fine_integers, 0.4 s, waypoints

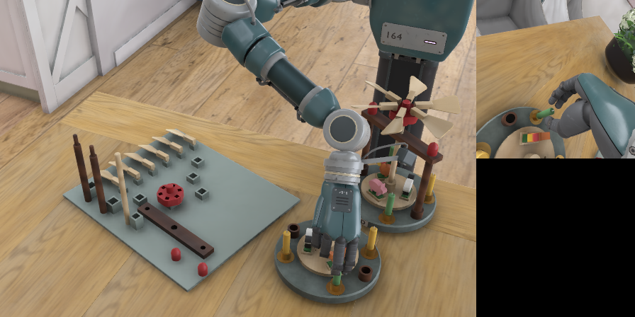R 608 21 96, 5 -2 -100, 96 27 4, 21, tips 15 29 124, 23 65 125, 6 65 125, -10 40 64, -21 39 57. Base. Camera 1322 143 869, -72 -32 -62, -40 92 0
60830,2147,9556,18609,24635,188,2089,1488,2896,12446,2345,6463,12501,645,6505,12521,-987,4032,6378,-2108,3854,5705,0,0,0

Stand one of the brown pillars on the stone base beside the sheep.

60442,-2637,16726,20297,23328,61,2820,1492,2556,12447,2345,6820,12502,645,6866,12520,-986,4032,6578,-2107,3854,5905,-7,-13,-1
